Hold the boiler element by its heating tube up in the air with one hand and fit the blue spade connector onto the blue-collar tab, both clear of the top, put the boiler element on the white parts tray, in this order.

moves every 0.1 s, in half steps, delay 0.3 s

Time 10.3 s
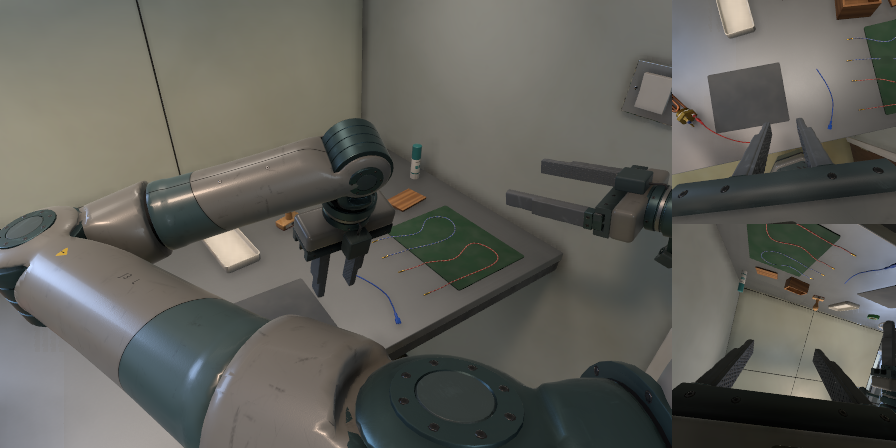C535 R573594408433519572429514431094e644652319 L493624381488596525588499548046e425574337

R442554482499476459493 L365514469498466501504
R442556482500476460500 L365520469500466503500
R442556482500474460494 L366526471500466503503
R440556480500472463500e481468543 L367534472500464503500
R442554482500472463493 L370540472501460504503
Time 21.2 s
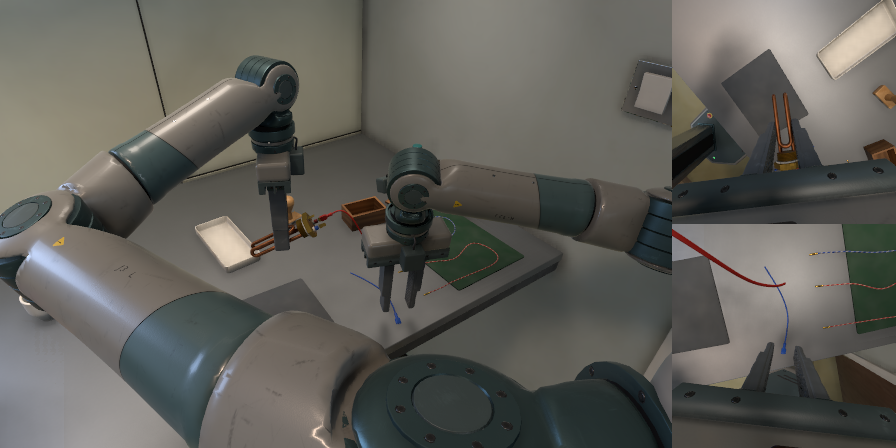C535 R523645390498599511598500518034e607587363 L474618403500600496491504599026e426571339

hold
hold
hold
hold
hold
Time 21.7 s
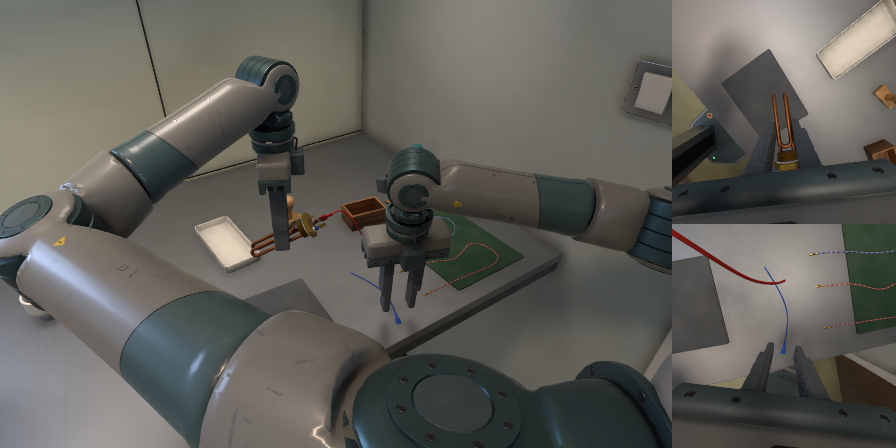C535 R523645390498599511598500518034e607587363 L474618403500600496491504599026e426571339

hold
hold
R502512499501500502493
R502526499501502502491
R502538499
R502536499503500500497
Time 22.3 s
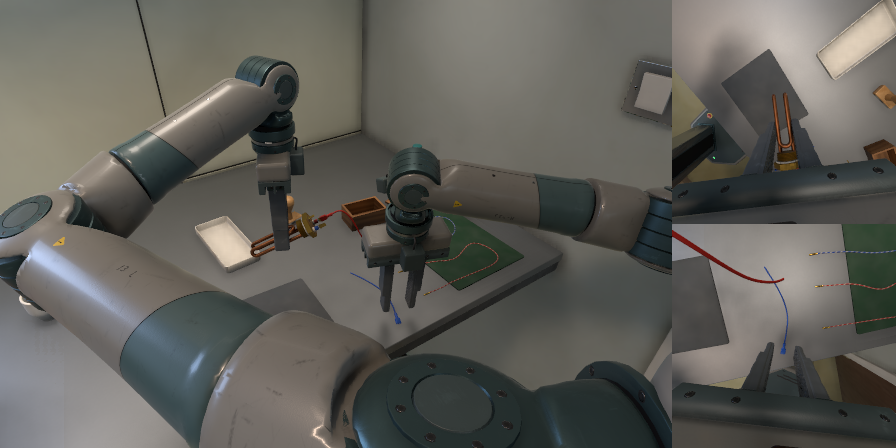C535 R523645391498599511598500518034e607587363 L474618403500600496491504599026e426571339

R502528499503500500500
R503518497
R503508497
hold
hold
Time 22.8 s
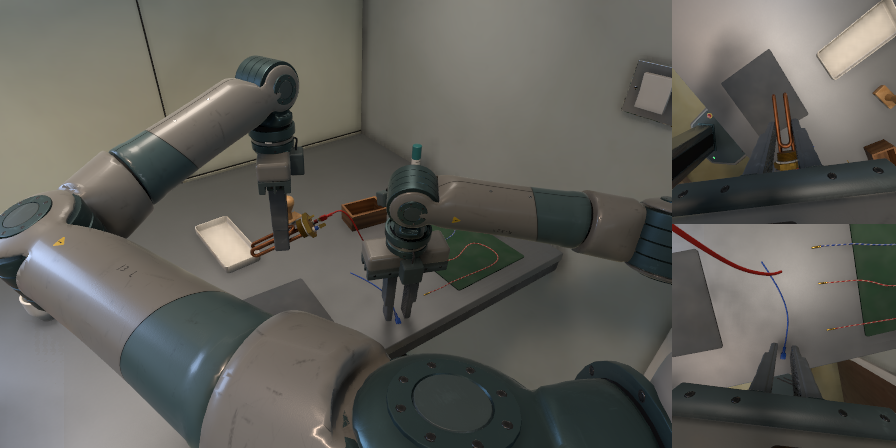C535 R523652391498599512598500517022e607591362 L474618403500600496491504599026e426571339

R502498499500500500478 L500498497
hold
hold
hold
hold
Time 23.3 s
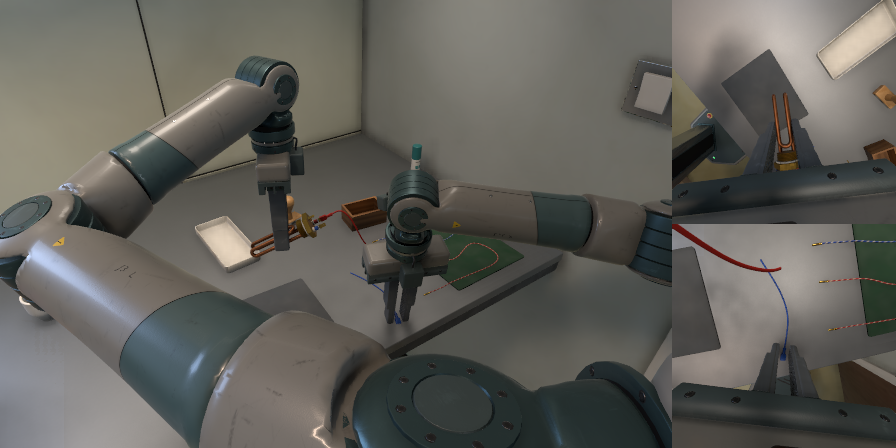C535 R523653391498599512599500517008e608591362 L474618403500600496491504599026e426571339

hold
R500476500501502502500 L509494495495494494500
R498450507504504505500 L515492490490486488500
R493416519510510512500 L522490486483480483500
R489396533516516521500e522464513 L527488482479476481500e506494510
R482382547521522527500e522462513 L528488481476474478500e506488510
R482378555521524530500e518462511 L528486481475472480500e506490510
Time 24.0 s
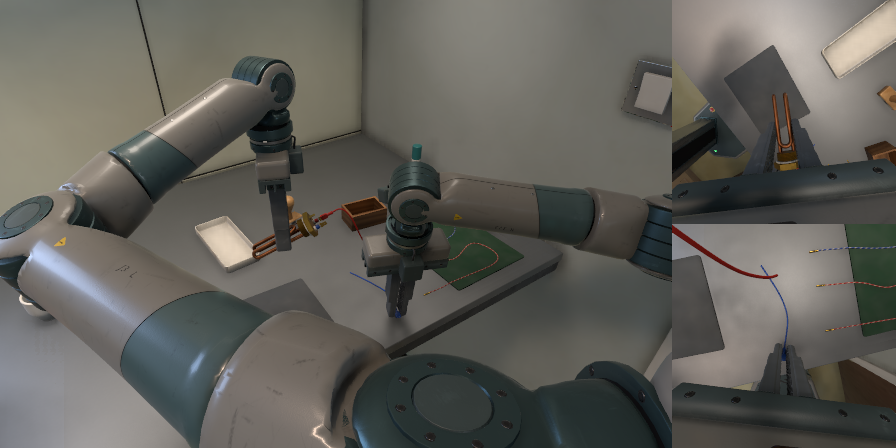C535 R523648392497599514599501516009e608590363 L475618402504600492486509599026e426571339

R479378561521522530500e512458511 L528486481473470478500e508498509
R474380562519522531500e507460508 L528486481472472480500e508500512
R471384565519522531500e502462506 L528488481470472481500e508494512
R467388563519522534500e498468504 L528486481469474482500e509494513
R465400557517522535500e498480501 L530486482468474485500e509492513
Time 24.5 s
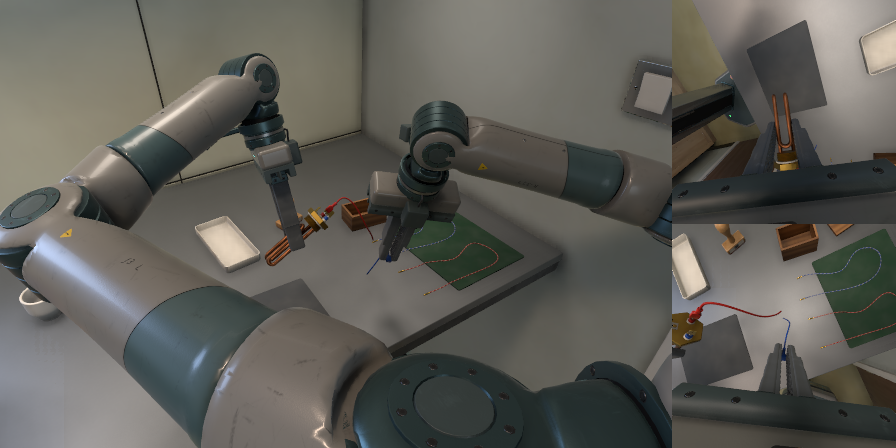C535 R519623403481594529598520501009e612581366 L480616398523594476469530590026e427570340

R461414547519522537500 L528484481468474485500e510492515
R461438531517520538500 L528484481468476485500e509490513
R459458517516518537500 L527484482468478485500e508492509
R467480502512514532500 L521486484473482487500e508498509
R476494494510512523500 L516488488479486491500e508502509
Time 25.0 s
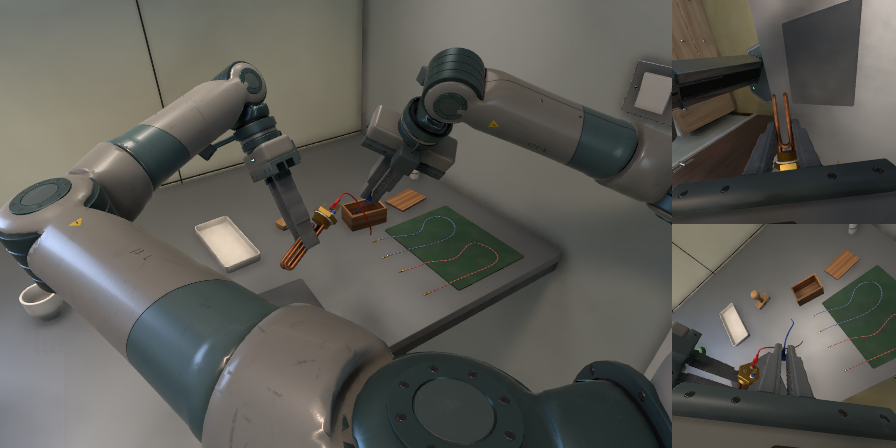C535 R511601416465582545589544489009e613574367 L486614395540583461458555573026e428568342

R488500492506506513500 Le507504508
hold
hold
L503498497500500500500
hold
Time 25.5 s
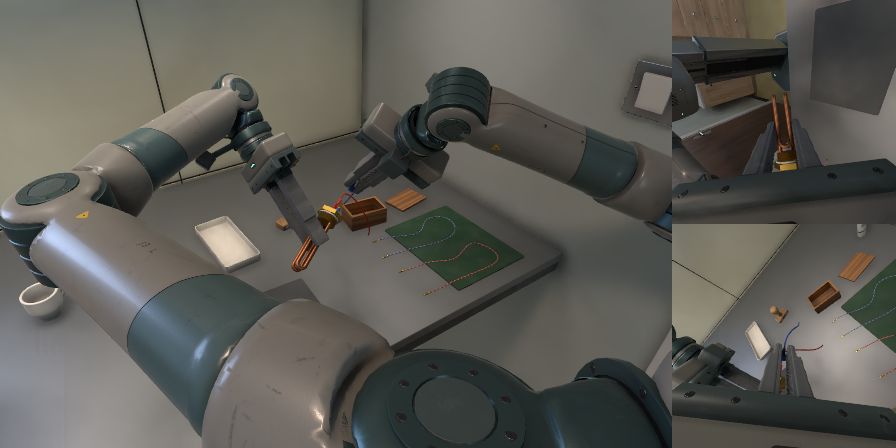C535 R505598417455571555578561486009e613580366 L490612392551572453456569557026e429567343

hold
hold
hold
hold
R495502488
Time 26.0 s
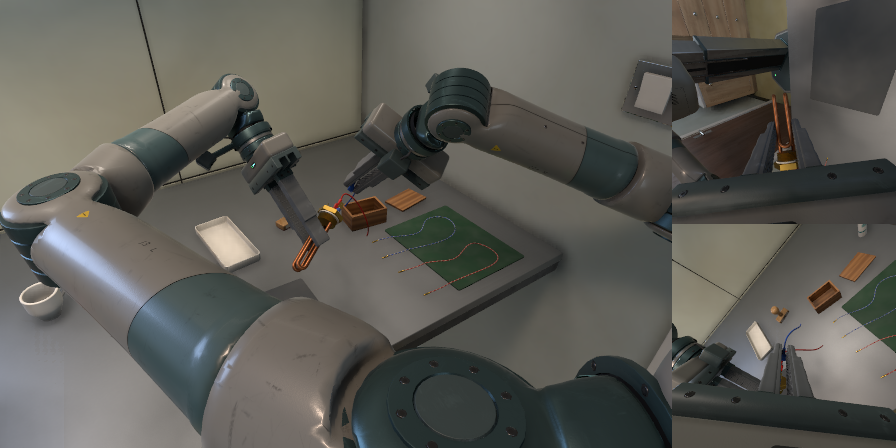C535 R504598417455571554578561486009e614580366 L490612393551572453456569557026e429567343

R491508481
R488512474
R488510474
R491506481
hold
hold
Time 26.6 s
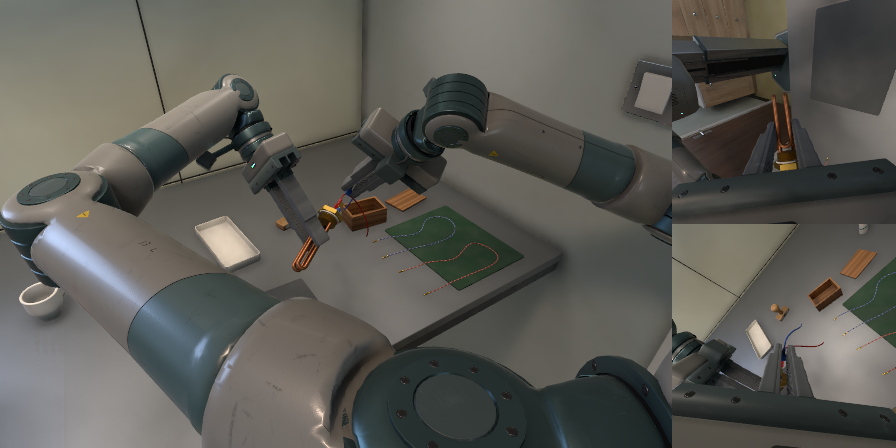C535 R503600415455570555578561486009e613581366 L490612392551572453456569557026e429567343

hold
R502496496507508502500
R502494496513512502500e494502500
R503496495513512502500
R503496497
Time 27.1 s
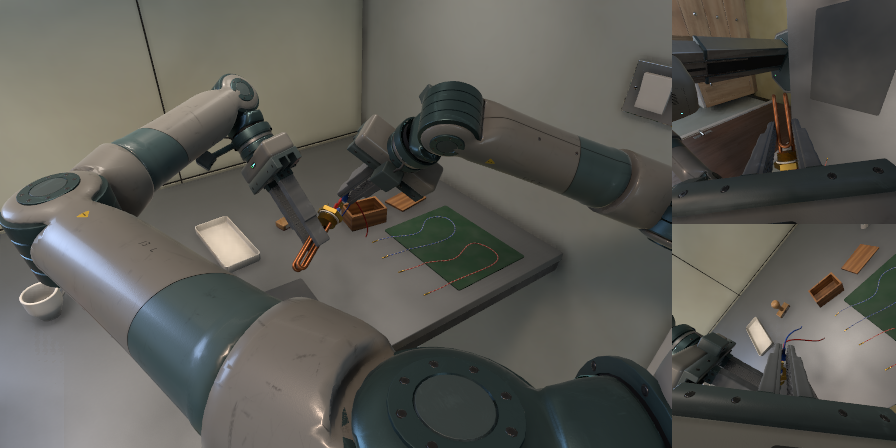C535 R502601413455570555578561486009e612582365 L490612393551572453456569557026e429567343

R503496497
hold
hold
hold
hold
R502498496
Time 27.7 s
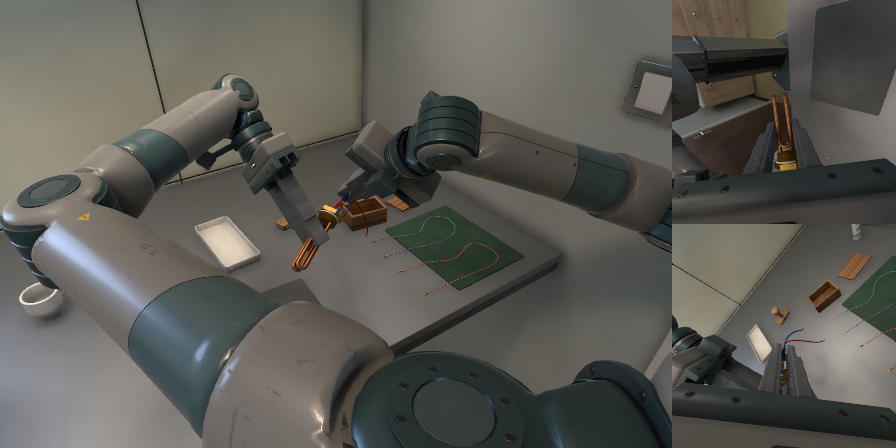C535 R502600413457566561576563485009e611582365 L490612393551572453456569557026e429568343

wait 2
R502500496
hold
R502500493
R499500490 L503496497
R498502489 L504494499
R497502487498498501500 L504494502
L505492503502498499500
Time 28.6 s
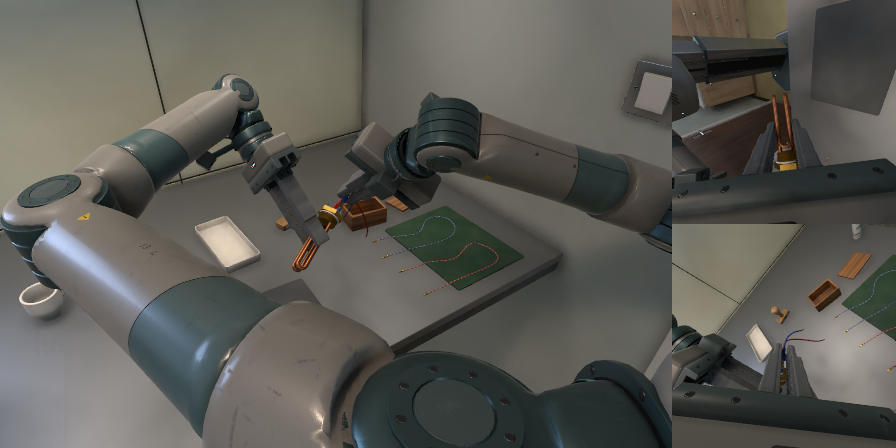C535 R502601412457566561576563485009e611582365 L490612392551572453456569557026e429568343

hold
hold
R496500490
hold
hold
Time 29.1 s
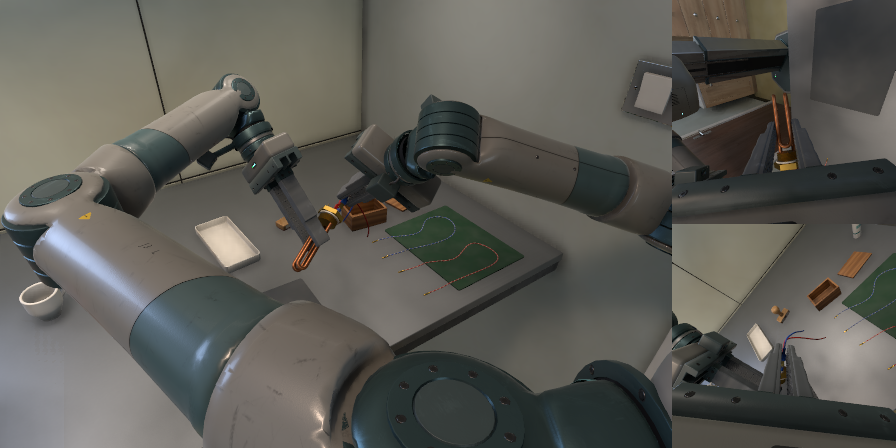C535 R502601412457566562576563485009e611583365 L490612392551572453455569557026e429568343

hold
hold
hold
hold
R495502485497498500500 L508492506
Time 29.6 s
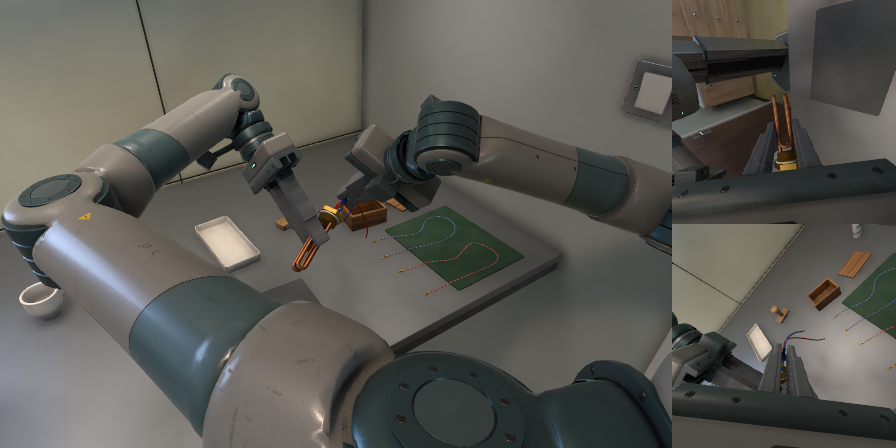C535 R502601412457566562576563485009e611583365 L490612392551572453455569557026e429568343

R491504481496496501500 L509490511502498496500
R489506475493498504500 L512488514503496495500
R485508471490498506500 L514486517
R484508469 L514484517
R484508469491494502500
R482508470496486498500
R484506472499482493500
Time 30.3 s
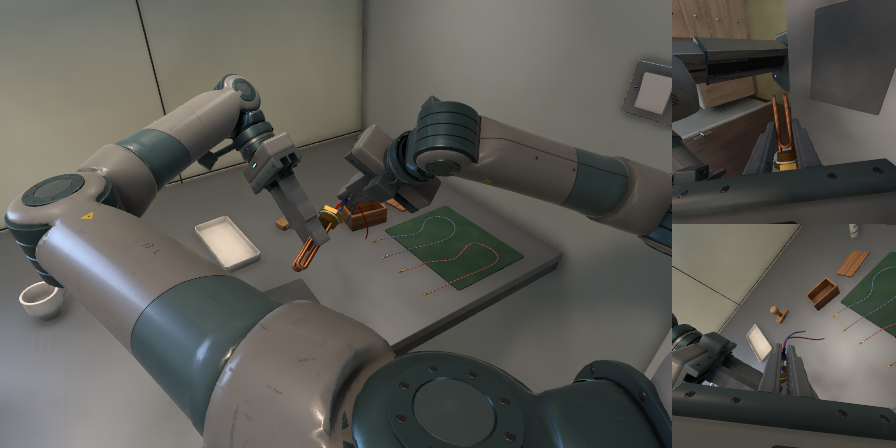C535 R502602411458567562575564483009e611583365 L490613393551572452456569557027e430568344

R484506472
hold
R485506473494494502500
R485506473491496505500 L510486512
hold
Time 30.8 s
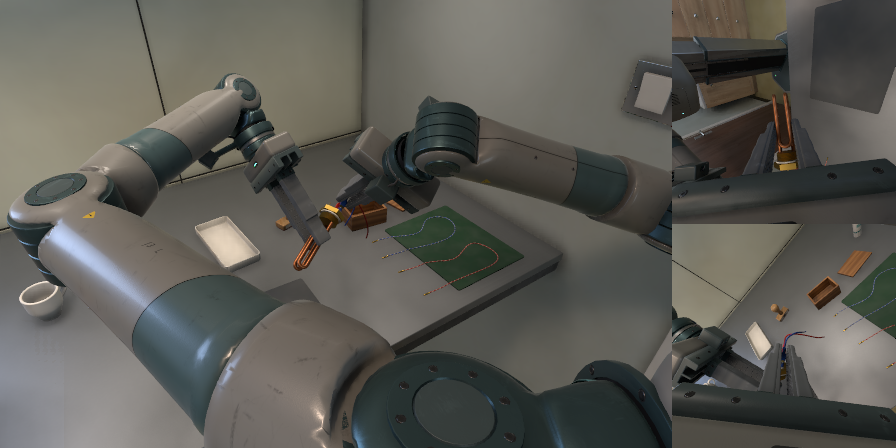C535 R501602411458567561577562486009e611582365 L491612393551572452456569557027e430568344

R486506475493496504500 L510486512
hold
hold
hold
R486506472
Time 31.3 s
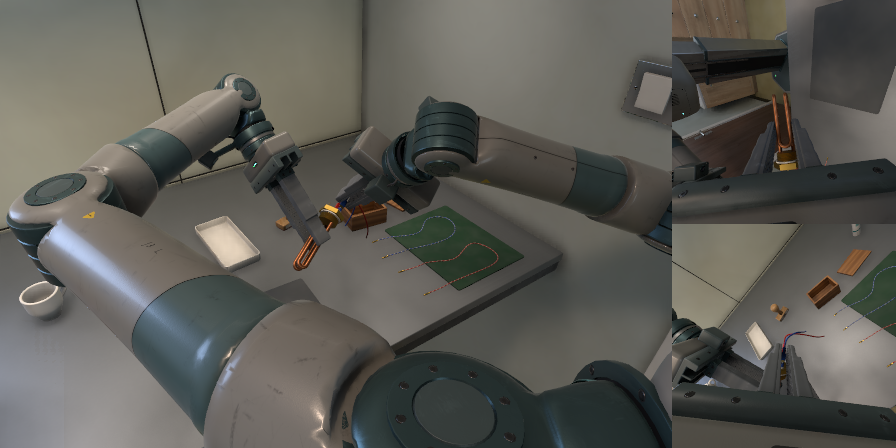C535 R501602411458567561577562484009e610583365 L490612393551572452456569557026e430568344

hold
R485508471
R485506473 L510486512
R489504478496494501500 L508488506503494497500
R493500485498496501500 L504490502502496499500e500490500
R496498493500498500500e500490503 L502492496e503494500
R502494499501500502500e503484503 L500494494500498500500e497496500
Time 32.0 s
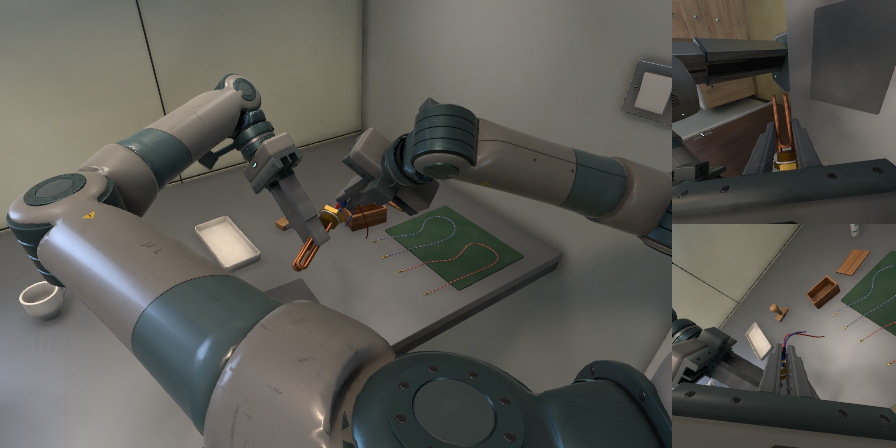C535 R501602410458567562576563484009e610583365 L490613393550572452456569558026e430568344

Re504480505 L502494493
R504496502
hold
hold
R503498500 L502496496
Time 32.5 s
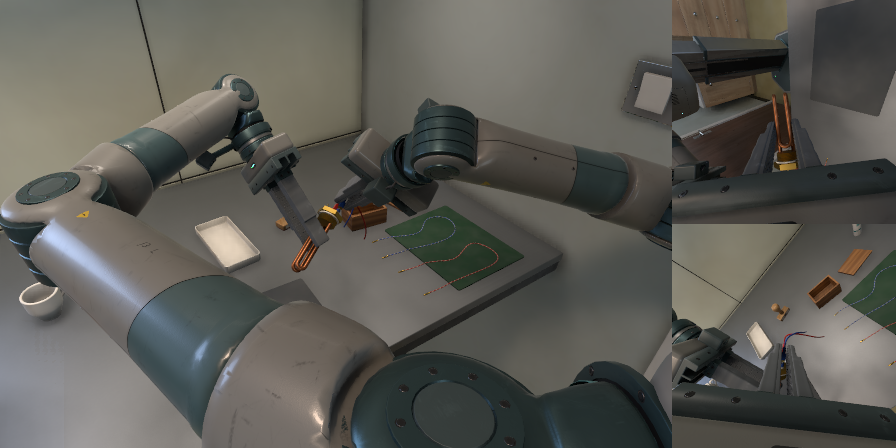C535 R501602410457566561576563485009e611581365 L490612392551572453455569557026e429567343

R502498499502500499517 L503496497
hold
hold
L502496499
R506494495500500500514
R518474481
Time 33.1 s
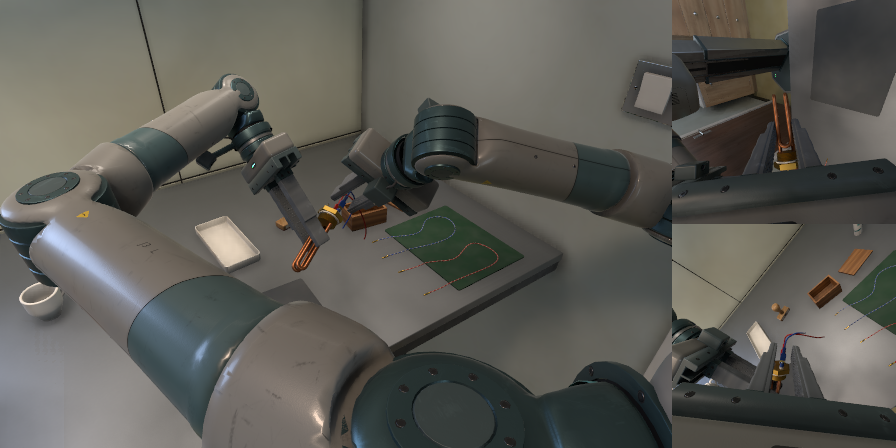C535 R500602410457567561576563485026e611580366 L490612392551572453455569557026e429567343

R532456470
R529458472
R518476484
hold
hold
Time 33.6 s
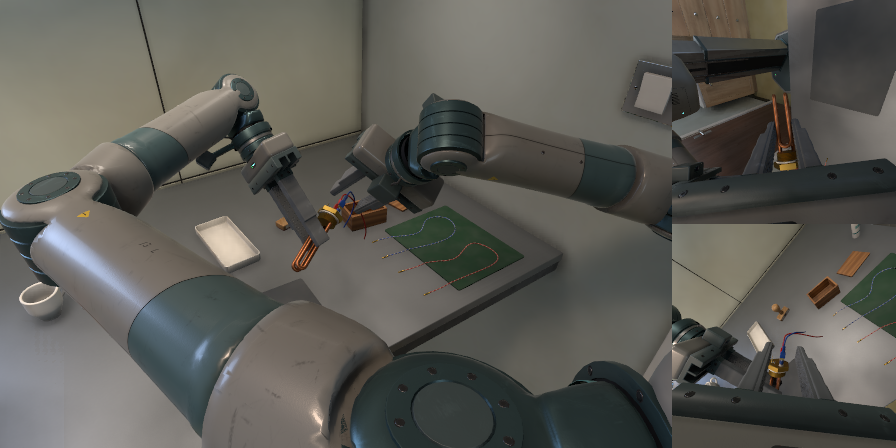C535 R503599408457566561577563485040e613578366 L490612393551572453455569557026e429567343

hold
hold
R518484493489500494511 L486504515514512498500
R530472492478500487518 L468514533530524498500
R538466498469500479500e486450502 L445522556545536500500
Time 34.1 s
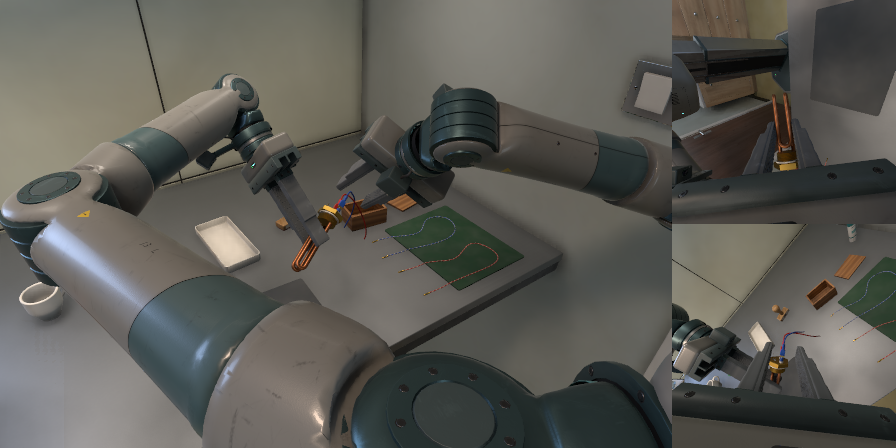C535 R505596406458567561577563485040e614577367 L490612392551572453455569557026e429567343

R538472507463500476506 L431524567552544502500
R534478515462498475500 L422520578555550505500
R530482519462498475506e461432494 L416518583555554508500e515496514
R527484516466498479500e462434493 L414516587553556512500e517488522
R523484512473500484500e467440492 L413514589551558514500e514486519
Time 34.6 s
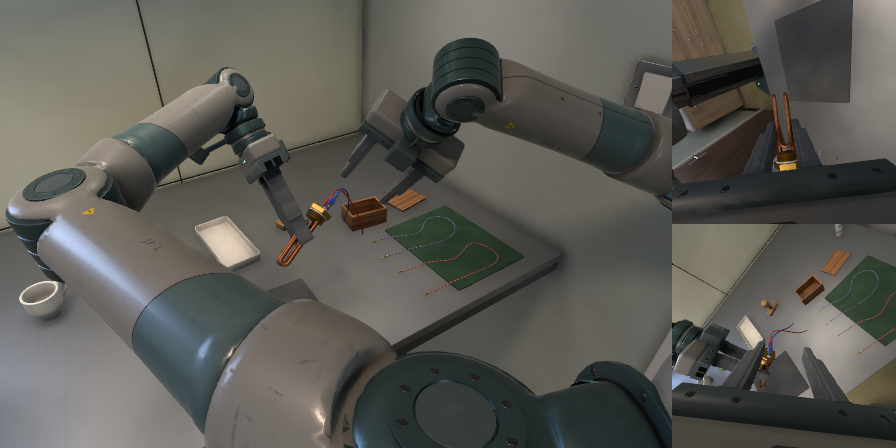C535 R510592407465579550582551476064e613569367 L482616401543581461468554578027e430567345

Re479460494 L413512589548558516500
R510492499 L413510586545560519500
L416514583542562521500
R503498497500500500500 L418516582541562526500
L422520578538562528500
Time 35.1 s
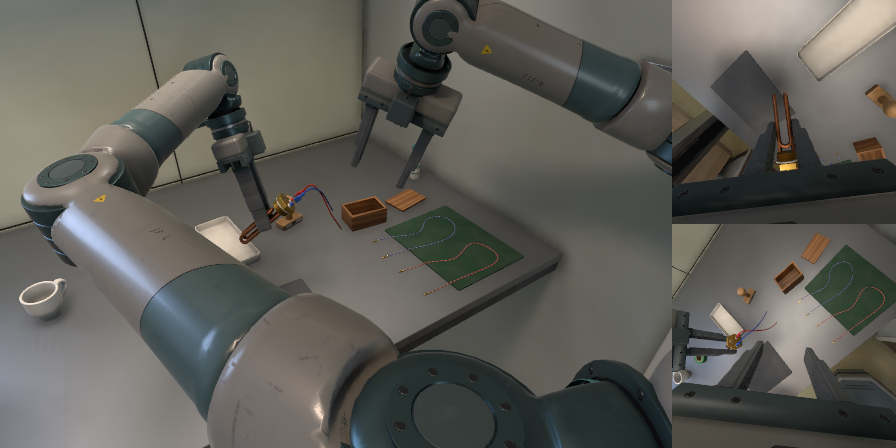C535 R515589410477593529589532467070e606556366 L463620420525595481504518598027e433564348

L425524573535562531500
L433530566532564533500
L439536561529562536500
L448546550526560539500e495518497
L457554542521554537500e493520492
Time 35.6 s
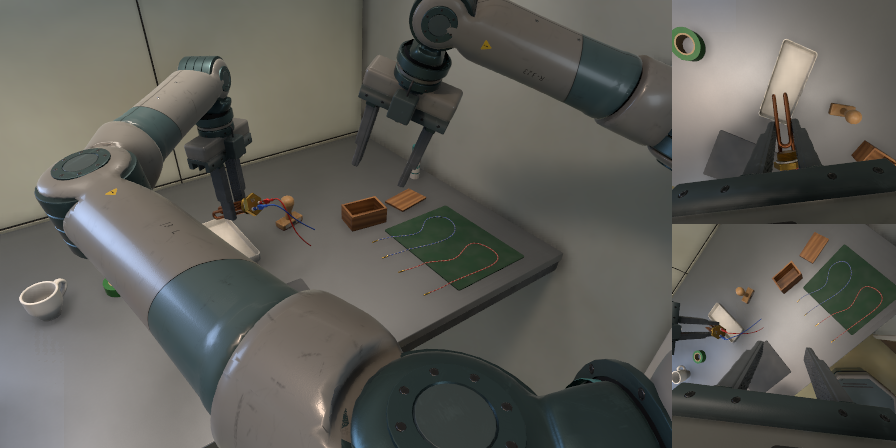C535 R515589410478593528589531467070e606555366 L445625438503600503548496588026e435564350

L471560528515538527500
L485560516
L494542505
hold
hold
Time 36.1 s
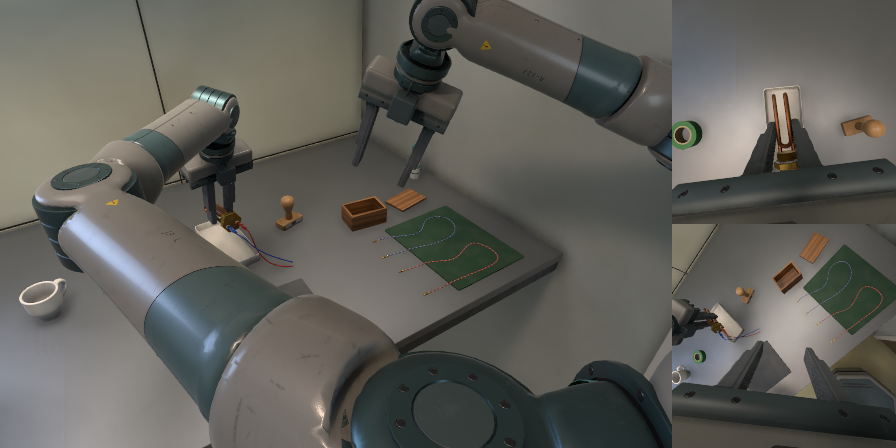C535 R515589410478593528589531467070e606555366 L434637449483596523580500560026e434568348

hold
hold
hold
R503498497
hold
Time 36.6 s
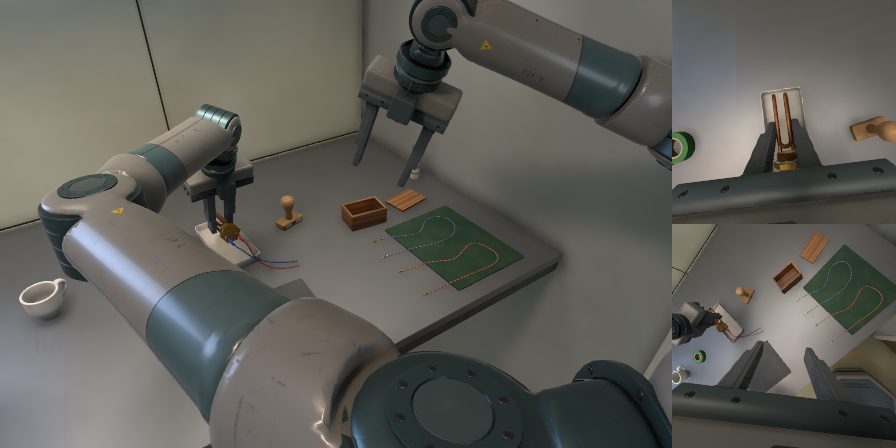C535 R515589410478593528589531467070e606555366 L433642450482595525582500558026e434571348

hold
L505508496
L506524495
L506536495
L506536495
L505528493
L503518495
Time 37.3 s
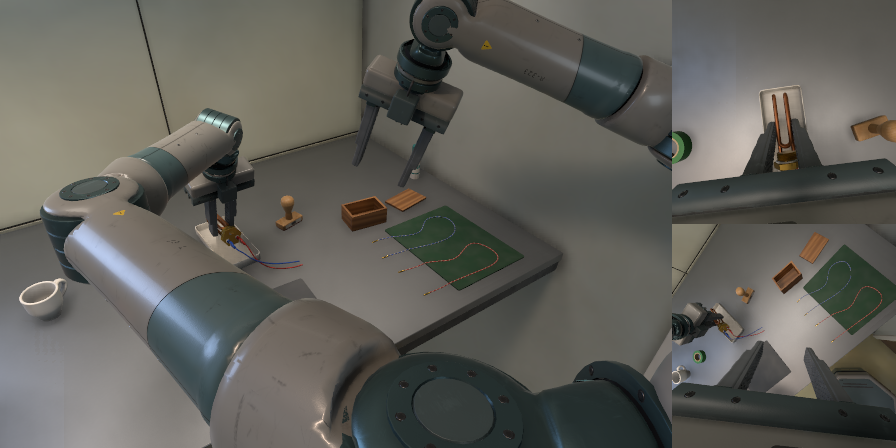C535 R515589410478593528589531467070e606555366 L433645450482595525582500558026e434571348

hold
hold
L503496497
hold
hold
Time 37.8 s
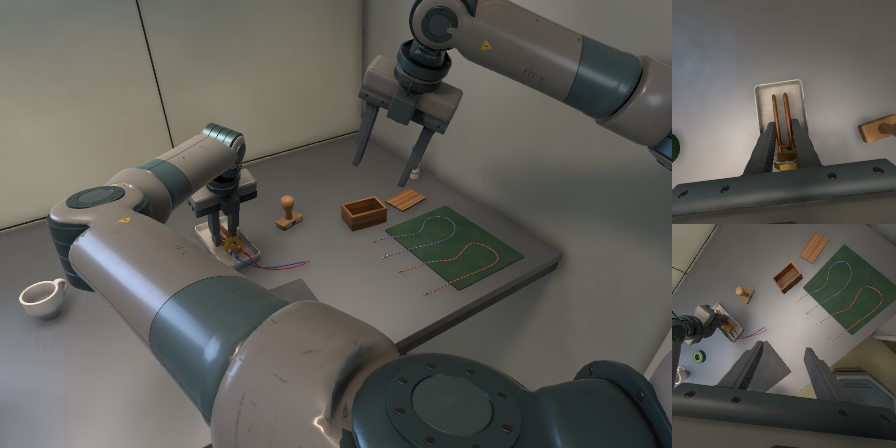C535 R515589410478593528589531467070e606555366 L434651449482595525582500558026e434574348

L502496496500500500514
hold
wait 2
L502488499
L503472497
L505446493
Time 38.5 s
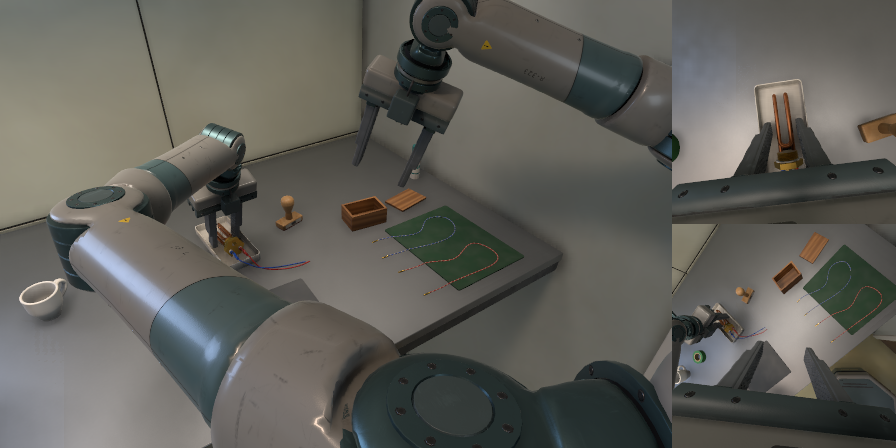C535 R515589410478593528589531467070e606555366 L434651449482595525582500558040e434574348

L508422488
L512406484e492458497
L516398481e491456492
L514402480
L513414481
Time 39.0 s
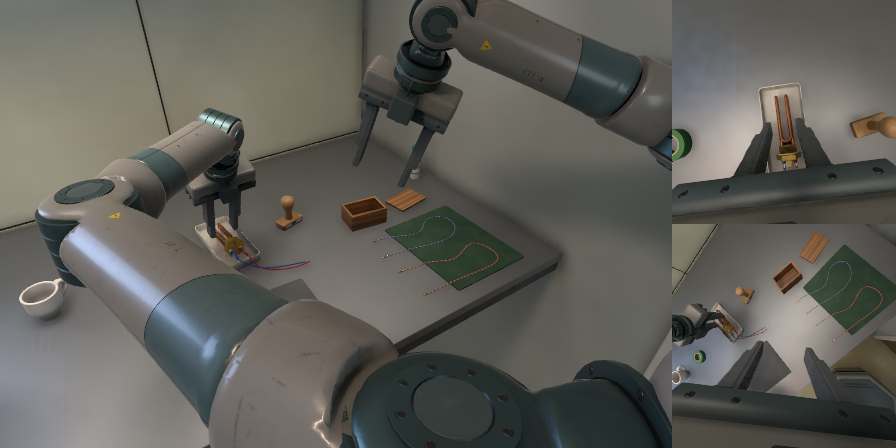C535 R515589410478593528589531467070e606555366 L434642449482595525582500558040e433572347

L511436485
L505462490
L503484495
hold
hold
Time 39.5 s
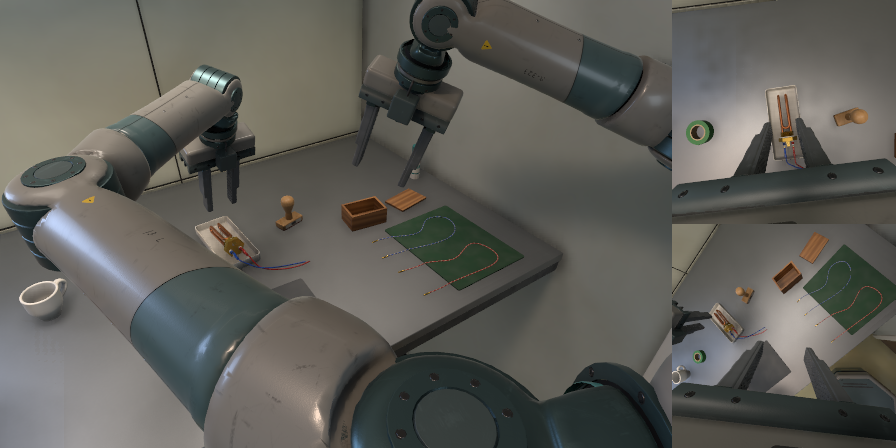C535 R515589410478593528589531467070e606555366 L437624445482595525582500558040e430563345

hold
hold
hold
hold
hold
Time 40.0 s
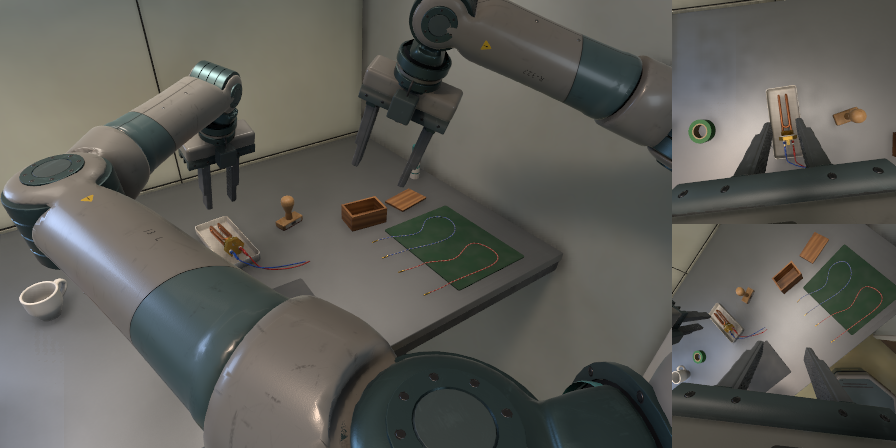C535 R515589410478593528589531467070e606555366 L437623445482595525582500558040e430563345

hold
hold
hold
hold
hold
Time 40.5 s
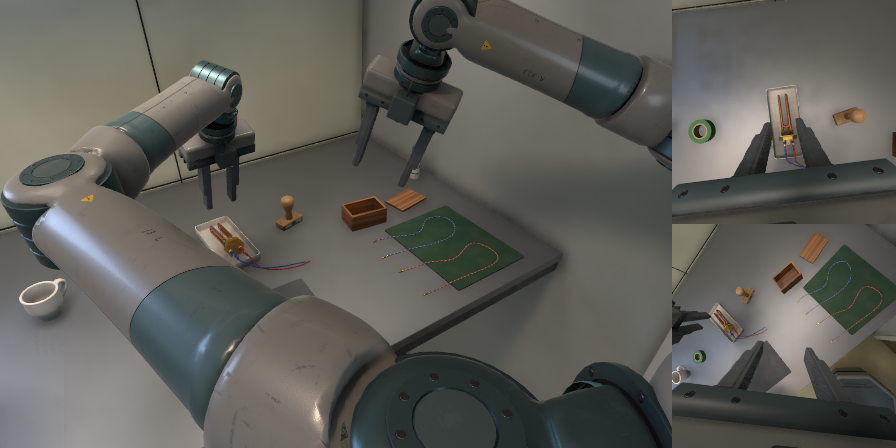C535 R515589410478593528589531467070e606555366 L437623445482595525582500558040e430563345

done
